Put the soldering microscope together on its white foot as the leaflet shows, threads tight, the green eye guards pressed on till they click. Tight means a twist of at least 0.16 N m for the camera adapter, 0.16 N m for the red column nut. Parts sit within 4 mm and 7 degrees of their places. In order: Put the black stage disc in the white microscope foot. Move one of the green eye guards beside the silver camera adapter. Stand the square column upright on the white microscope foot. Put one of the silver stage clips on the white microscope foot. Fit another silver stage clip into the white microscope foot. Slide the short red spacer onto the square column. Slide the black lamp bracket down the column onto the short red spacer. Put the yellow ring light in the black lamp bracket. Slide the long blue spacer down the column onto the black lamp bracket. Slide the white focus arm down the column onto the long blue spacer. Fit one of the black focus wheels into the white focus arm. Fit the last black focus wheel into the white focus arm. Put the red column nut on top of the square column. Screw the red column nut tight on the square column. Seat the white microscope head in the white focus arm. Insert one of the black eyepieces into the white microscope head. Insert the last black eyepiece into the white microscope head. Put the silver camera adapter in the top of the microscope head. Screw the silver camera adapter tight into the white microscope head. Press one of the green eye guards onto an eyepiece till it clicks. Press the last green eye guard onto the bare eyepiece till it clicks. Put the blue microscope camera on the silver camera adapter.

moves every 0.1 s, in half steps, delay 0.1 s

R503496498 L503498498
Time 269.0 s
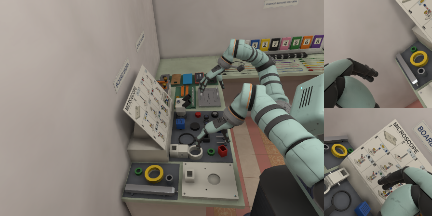C538 R543637451500600500400500495080t513490603i518589604m503590605e618633487 L527633367500600500600500505081t513510603i518411604m503410605e568593295

B500500496
B502502485
B503504471
L501496497 B504505457
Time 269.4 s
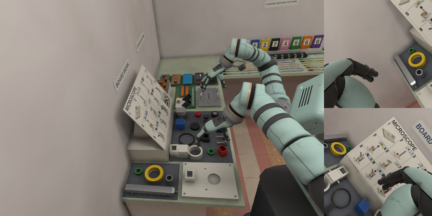C538 R546636454500600500400500498080t513490603i518589604m503590605e620633487 L527633370500600500600500502081t513510603i518411604m503410605e566593296

B506506446
B507507437
B508508431
B508508428
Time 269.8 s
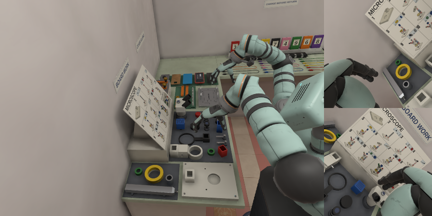C538 R563637467500600500402500518080t513490603i518589604m503590605e644633484 L528633389500600500598500482081t513510603i518411604m503410605e551593309

B508508428
B507507432
B507507438
B506506447
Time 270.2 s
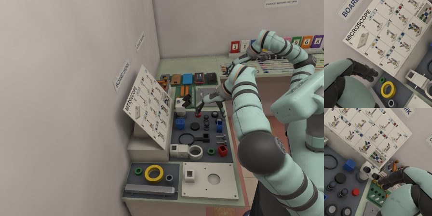C538 R584636477500600500407500538080t513490603i518589604m503590605e667633477 L533633407500600500593500462081t513510603i518411604m503410605e539593325

B504505458
L500498496 B503503472
B502501486
hold
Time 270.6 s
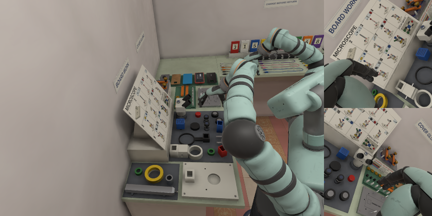C538 R594636479500600500411500546080t513490603i518589604m503590605e676633472 L537633415500600500589500454081t513510603i518411604m503410605e535593332

hold
hold
R480518493500498500500t500501500i500499500m500499500
R456540493500496500500t500505501i500495501m500495500
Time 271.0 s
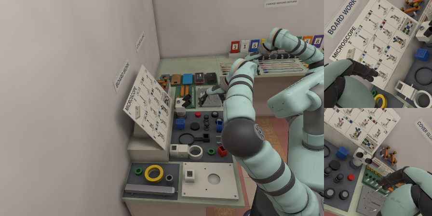C538 R592638479500600500411500546080t513490603i518589604m503589605e676633473 L537633415500600500589500454081t513510603i518411604m503410605e535593332

R439556492500496500500t500504501i500495501
R430566493500496500500t500507501i500494501m500495500
R428570492501494502500m500495500
R427570490501494502500t500508501i500496501m500498500
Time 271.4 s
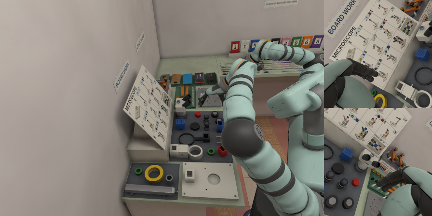C538 R577653479501600500409501542073t513497605i518582606m503583605e668631477 L536633415500600500589500454081t513510603i518411604m503410605e535593332

R428570489501494502500t501525500i500484501m500492500
R427570490501494502500t500505500i500497500m500498500
R427570490501494502500t501517499i500489500m500492500
R427570490t499487499i500508499m500502500
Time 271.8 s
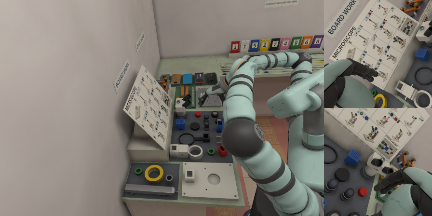C538 R561669477501600500408501538053t513510605i518573606m503578605e655632484 L536633415500600500589500454081t513510603i518411604m503410605e535593332

R425570491501496502500i500507499
R425572491501494502500
R427570490501494502500t500493499e421524519
R428570492501494502500
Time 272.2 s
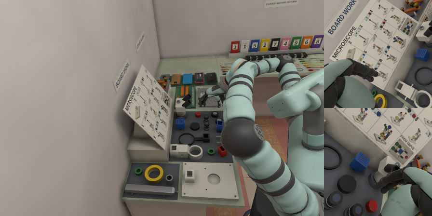C538 R544685476501600500406501535068t512499605i518580605m503580605e637637490 L536633415500600500589500454081t513510603i518411604m503410605e535593332

R426568493501494502500
R428570492499496503500
R432568492501496502500
R442564493501496502500
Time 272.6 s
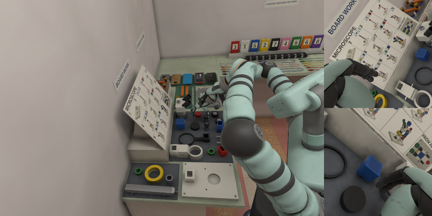C538 R529701475501600500405501531069t512498604i518580605m503580605e621645491 L536633415500600500589500454081t513510603i518411604m503410605e535593332

R465552495
R486540497
R498520497501500502500
R501504497
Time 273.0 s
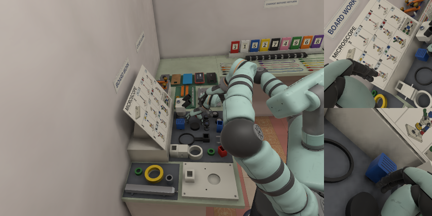C538 R524711474500600500405500530069t512498604i518580605m503580605e615651491 L536633415500600500589500454081t513510603i518411604m503410605e535593332

hold
hold
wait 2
R502494496
R502492496
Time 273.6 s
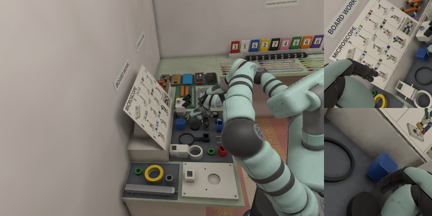C538 R524711474500600500405500530069t512498604i518580605m503580605e615651491 L536633415500600500589500454081t513510603i518411604m503410605e535593332

hold
hold
hold
R502510499t500506500i500495500m500495500
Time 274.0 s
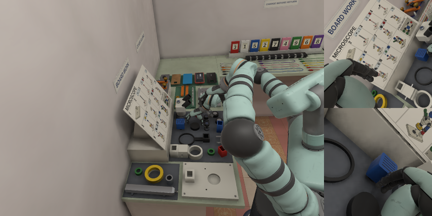C538 R524710474500600500405500530069t512498604i518580605m503580605e615651491 L536633415500600500589500454081t513510603i518411604m503410605e535593332

R501522502
R501522502t500506500m500495500
R501516502t500506500i500496500m500495500
R502508499t500506500i500495500m500495500
